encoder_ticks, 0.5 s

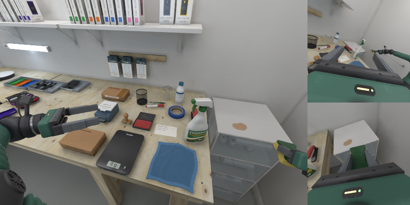R joints 98 37 98 113 116 -24 32, 589 -337 1037, 82 0 -58, 0 -100 0, 45. L joints 101 5 28 109 73 112 78, 346 360 1186, 73 -68 -7, -65 -72 25, 110. Torso joints 485. Base. Head 23 36. Camera 112 31 1488, 74 32 -59, 40 -92 0
3160,2471,3167,3338,3364,1770,2412,45,3203,2100,2371,3284,2881,3319,2938,110,485,0,0,2048,2314,2461

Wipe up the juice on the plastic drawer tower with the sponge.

3162,2467,3170,3340,3363,1772,2415,43,3203,2105,2371,3281,2880,3319,2938,110,485,30,-83,2059,2314,2461
